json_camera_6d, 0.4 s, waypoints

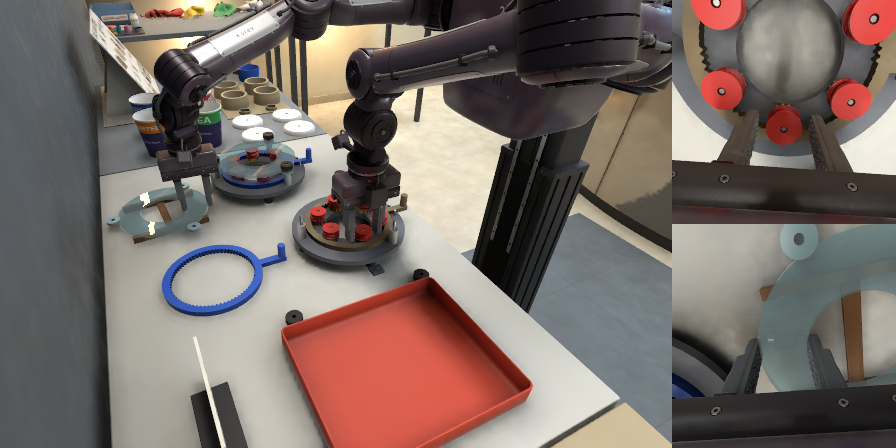R -302 -48 903, -1 81 59, -92 23 -33, 41. L 51 12 771, -1 81 59, 90 -25 36, 46. Base. Camera 519, 1 -81 -59
{"right": {"position": [-0.302, -0.048, 0.903], "rotation": [0.398, 0.544, -0.739, -0.917, 0.226, -0.328], "gripper": 0.041}, "left": {"position": [0.051, 0.012, 0.771], "rotation": [-0.435, -0.536, 0.724, 0.900, -0.248, 0.357], "gripper": 0.046}, "base": [0.000, 0.000, 0.000]}

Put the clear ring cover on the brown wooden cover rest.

{"right": {"position": [-0.302, -0.048, 0.903], "rotation": [0.398, 0.545, -0.738, -0.917, 0.222, -0.331], "gripper": 0.057}, "left": {"position": [0.052, 0.012, 0.771], "rotation": [-0.438, -0.532, 0.724, 0.899, -0.251, 0.359], "gripper": 0.016}, "base": [0.000, 0.000, 0.000]}
